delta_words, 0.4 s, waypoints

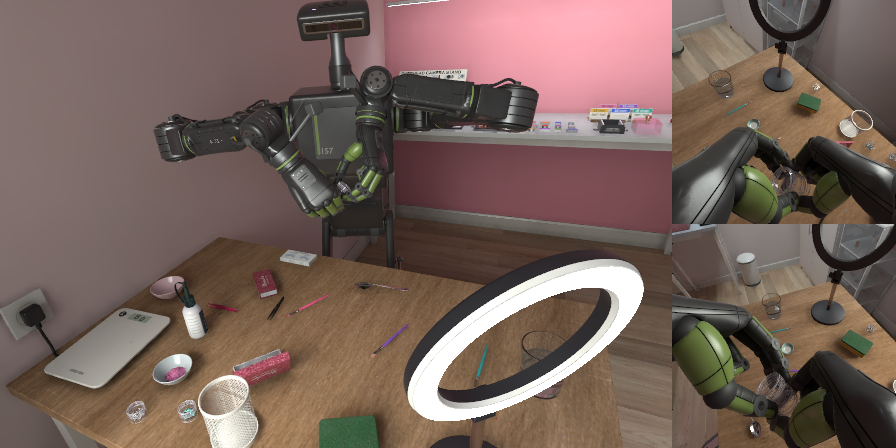R -23 343 765, 35 78 52, 47 33 -82, 1, tips 18 31 123, 18 48 123, 6 46 60, -10 43 56, -22 42 51. L -11 302 762, -68 73 -7, -55 -44 71, 21, tips 14 -28 124, 23 -64 125, 5 -63 125, -10 -43 56, -22 -42 51. Base. Camera 621, -4 45 89, 100 8 0

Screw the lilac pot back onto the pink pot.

R left 2 down 1 near 1 tipaway 0 close 1t500529489i504479489m500499502r500500501l500500500 L left 1 near 1 tipaway 2 cw 1 tipright 1 close 15t502475491i498514495m501512495r500500500l501500500 B500500500
